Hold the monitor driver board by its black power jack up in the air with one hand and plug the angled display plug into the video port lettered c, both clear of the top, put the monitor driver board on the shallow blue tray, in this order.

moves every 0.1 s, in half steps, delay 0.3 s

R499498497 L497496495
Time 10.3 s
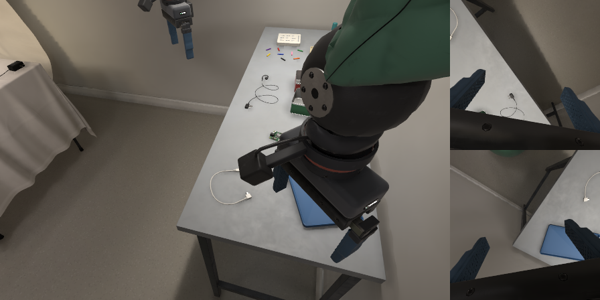C547 R524582293500600500452500588110e541420226 L464583434500600500452500588110e341519404

hold
R500502500498496499500
R500508506497488497500 L494496498
R499514516495482496500e519538530
R496520524493476496500e526550536
R496526530490468492500e527558545
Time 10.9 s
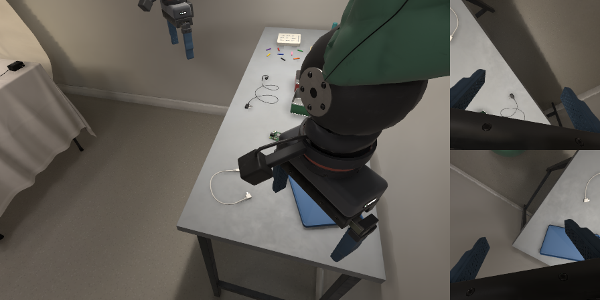C547 R525582294500600499450501587110e541421226 L464583434500600499452500588110e341519404

R498530537489464490500e526566553
R495532545489460490500e527574558
R493534551487456489500e526582561
R492534556487456489500e523588565
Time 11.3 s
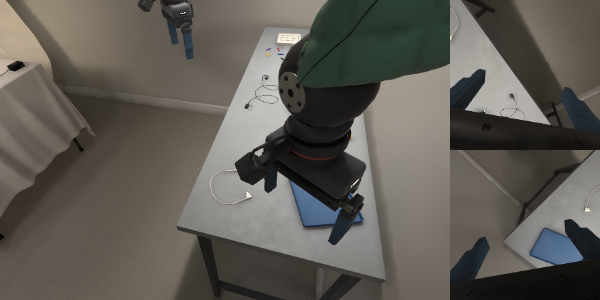C547 R524587300505600493434509575110e544428232 L464583434500600499452500588110e341519404

R490536562487454487500e520596566
R488532566487454487500e514596564
R486530565487458487500e511596561
R483526564489462488500e508596558
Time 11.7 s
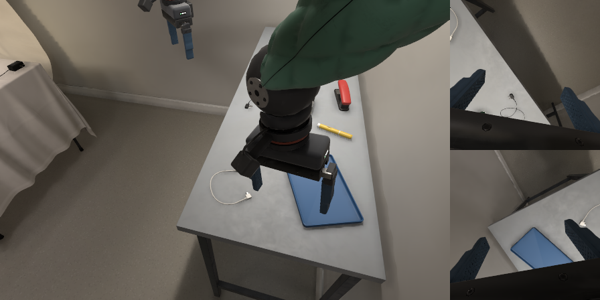C547 R523595312516598486415521549110e549442243 L464583434500600499452500588110e341519404

R481522561489464488500e503592554
R483518557491468489500e498588550
R482514553491472489500e497586546
R485510545493476489500e495574539
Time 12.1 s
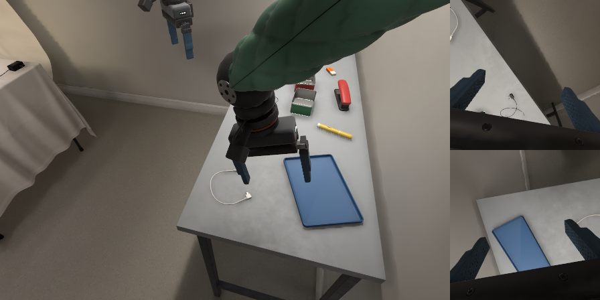C547 R520602326529594484407532519110e551460255 L464583434500600499452500588110e341518404

R486508535494480492500e493564533
R489504526496486494500e494550525
R492502516497490495500e493538521
R495500509e495528515
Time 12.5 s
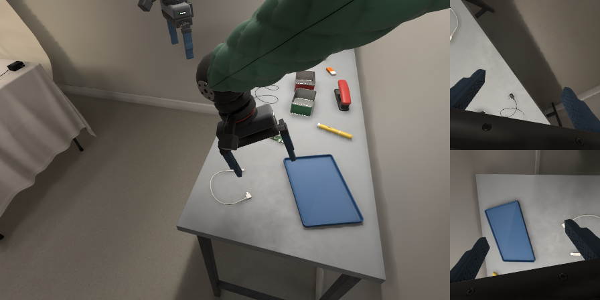C547 R517605337538591484408539499110e551475263 L464583434500600499452500588110e341518404

hold
hold
L497496497
hold
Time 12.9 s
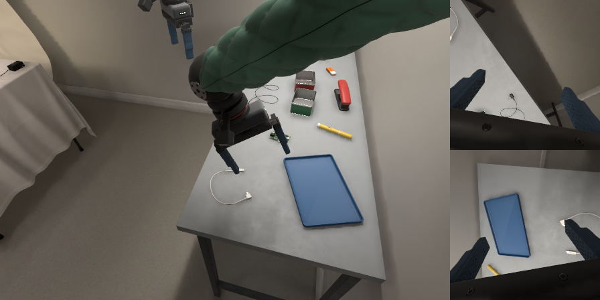C547 R516606342543589485410542491110e551481265 L464583434500600499452500588110e341518404

R499496496
R498494493
hold
hold
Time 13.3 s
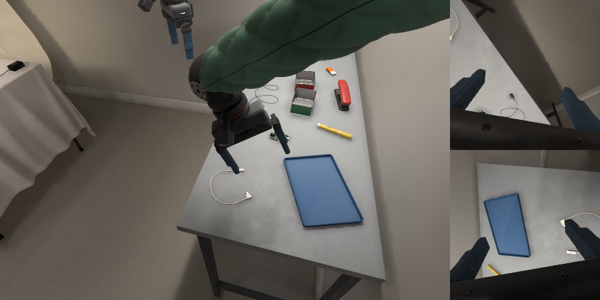C547 R516606342543589485410542491110e551481266 L464583434500600499452500588110e341519404

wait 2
R496498499500498500500
R493500502
R487502506501496503500e499528510
R484502509501492503500e501534509
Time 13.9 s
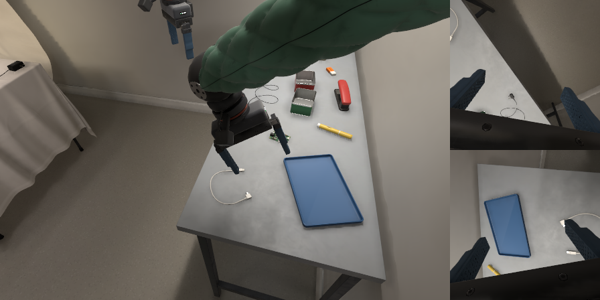C547 R515606341543589485410542491110e551481265 L464583434500600499452500588110e341519404

R479504512501490503500e504540508
R474508514501490504500e500546513
R471508518503488505500e500550513
R466508520503486505500e500554513
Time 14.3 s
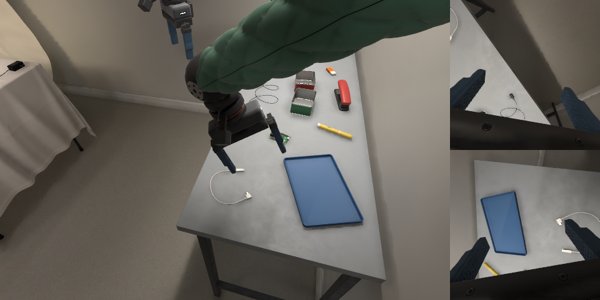C547 R513607343542590487409541488110e551484266 L464583434500600499452500588110e341519404

R460510525504484508500e500562513
R458510526504482508500e501566511
R456508530504482506500e498572512
R456508531506482506500e499574508
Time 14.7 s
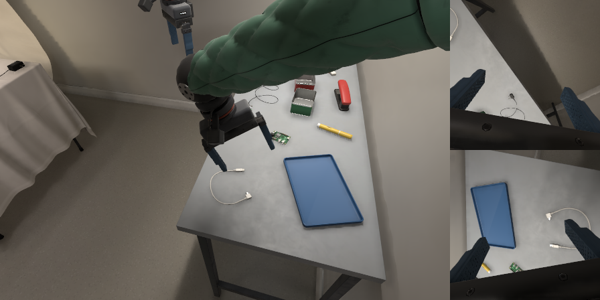C547 R508609347540591491409538482110e552492267 L464583434500600499452500588110e341519404

R453508533506482508500e497580509 Le510540501
R453506533506480508500e496584507 Le508540501
R452502535508480507500e491588508
R452504535508480507500e490592505
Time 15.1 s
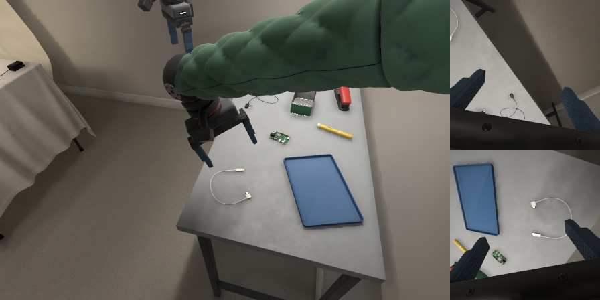C547 R498611354536593499411534470110e553504268 L464583434500600499452500588110e341519404

R456502536508482507500e485590506
R461500535509484505500e485592501
R463498536511484506500e481594500
R465498535511484506500e477596499
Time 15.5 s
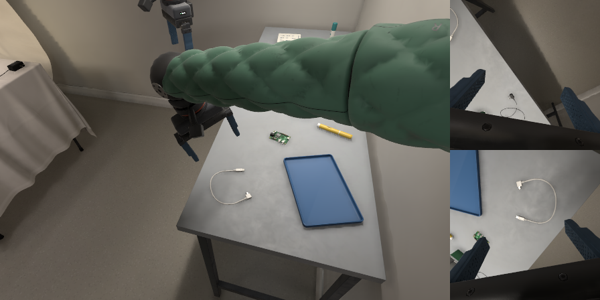C547 R488613362530595508414530459110e553521268 L464583434500600499452500588110e341519404

R471496535511486506500e473596497
R476498532509488503500e470596496
R482498530509488503500e468592495
R487500527509490503500e465590492
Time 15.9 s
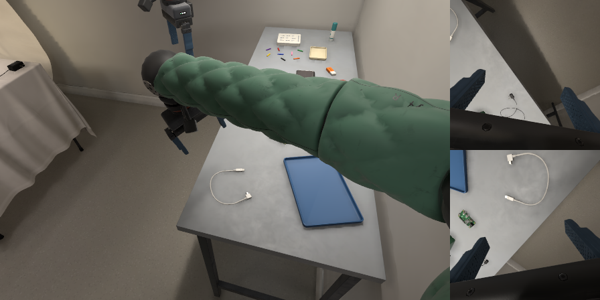C547 R481613370524596517418529450110e550539267 L464583434500600499452500588110e341519404

R494502525508492503500e461590489
R497504520508494501500e459586490
R502506518506494500500e458586488
R508508515506496500500e456582487
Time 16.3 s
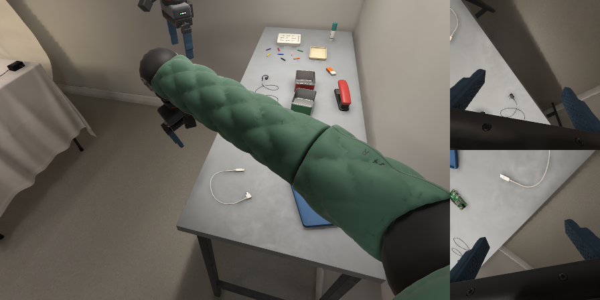C547 R477613377519595524421530446110e545558264 L464583434500600499452500588110e341519404

R511512510504498501500e452578486
R515516507e450574485
R518518504503498499500e452568486
R519522500e452564486
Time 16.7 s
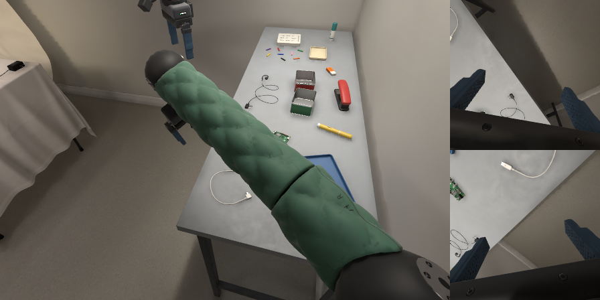C547 R477615382517594529424531443110e538576261 L464583434500600499452500588110e341520404

R520524496501500498500e452558486
R522526492498502499500e451554488
R520528490498502499500e453550488
R520528490498502499500e453544488
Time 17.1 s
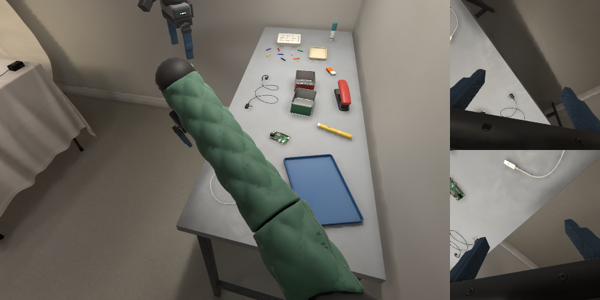C547 R481620383516594531424532443110e529591255 L464583434500600499452500588110e341520404

R519528487496502499500e457538490
R518528485496502499500e459534490
R516528484496502499500e463532492
R515524486496502499500e466524495
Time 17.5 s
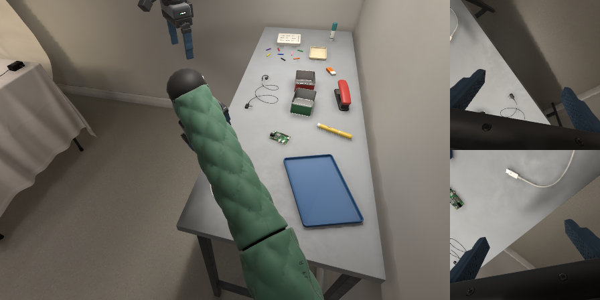C547 R486626382516594529424531443110e521603251 L464583434500600499452500588110e341520404

R513522486e470522496
R511518487496502499500e473516497
R509516486e477514501
R506512489498500499500e480510502
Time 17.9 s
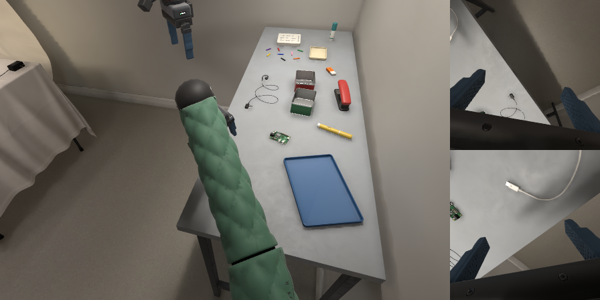C547 R490633380517595525423529443110e513610247 L464583434500600499452500588110e341520404

R505508491498500499500e486504504
R503504492e489500507
hold
hold
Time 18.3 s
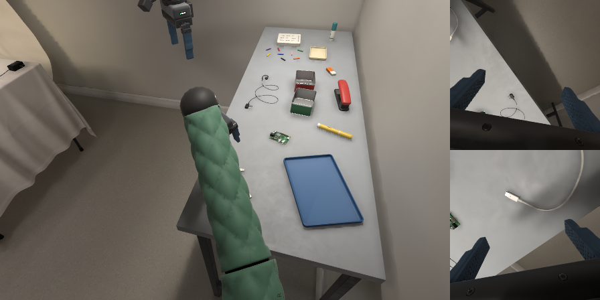C547 R492637377517596523423528443110e509615244 L464583434500600499452500588110e341520404

hold
R501498496503500503500 L504502495500492500500
R503498492504502506500 L511508493500482500500
R507500485507502511500 L525520487500466500500
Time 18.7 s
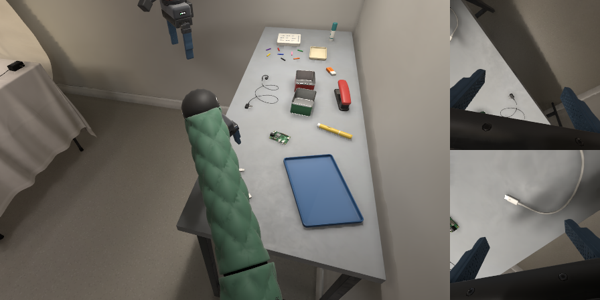C547 R492638377518596523423528443110e508615244 L464583434500600499452500588110e341520404

R508500482512502515460 L541532484502450501460
R515502473515502518460 L558546479500438500460
R519500468516502520460 L568548479500434500460
R520498465516504520460 L579556474502428501464
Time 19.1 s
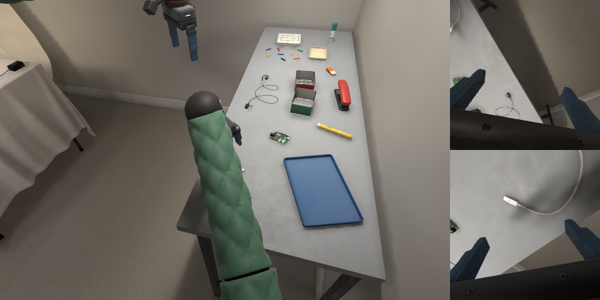C547 R493638376514596525421526444110e508617241 L467585434500600499441500581110e344529404

R520498465516504520462 L581558473502428501500
R523498463516504520500 L584564471503430499500
R522502461516502520500 L587566474503430499500
R524504462516502520500 L590570471500428500500
